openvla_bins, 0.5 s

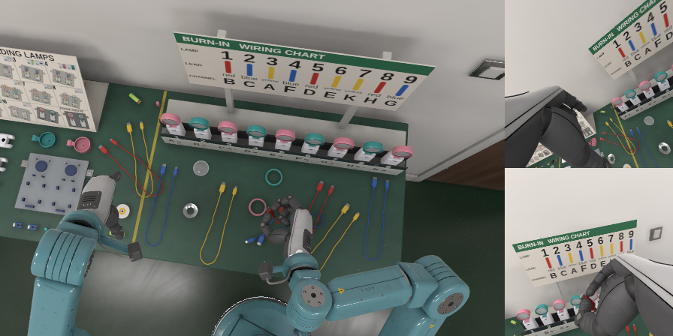R 35 88 838, -60 -30 74, 62 -76 19, 2, tips 18 34 107, 19 56 108, 7 45 65. L -261 70 777, -1 24 97, 12 96 -24, 72, tips 15 12 123, 16 -106 124, 6 -44 75. Base. Camera 1357, 1 -24 -97

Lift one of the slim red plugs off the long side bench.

131 116 67 138 116 131 0 129 129 128 128 128 128 128 128 128 128 128 128 128 128 128 190 128 128 128 128 128 128 128 128 128 128 128 128
